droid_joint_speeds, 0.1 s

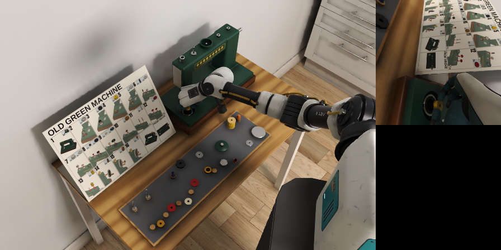R joints 16 38 63 56 -46 -62, 494 -541 70, 18 -30 -94, 87 49 1, 7, tips 18 31 107, 18 62 108, 6 44 66, -10 42 59, -22 41 53. Torso joints 427. Base. Camera 261 391 1222, 15 -59 -80, -97 -24 0

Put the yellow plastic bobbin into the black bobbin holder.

[-0.02, -0.04, -0.08, 0.08, 0.16, -0.15, 1.00, 0.000, 0.000, 0.000, 0.000, 0.000, 0.000, 0.000, 0.000, 0.000, 0.000, 0.000, 0.000, 0.000, 0.000, 0.000, 0.000, 0.000, 0.000, 0.00]
